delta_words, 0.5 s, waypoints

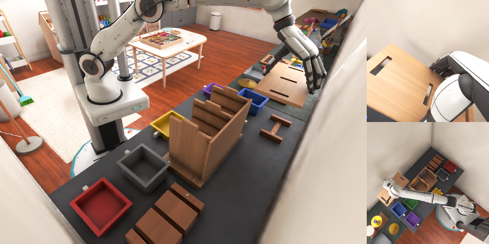R 425 339 664, 1 100 -1, 81 -1 -59, 136, tips 22 -20 173, 30 157 174, 5 155 176, -17 156 170, -40 145 147. Base. Camera 632, 4 66 75, 100 -6 0

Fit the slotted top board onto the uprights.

R left 120 up 31 near 50 ccw 2 close 1t496524503i499477507m500487502r499496501
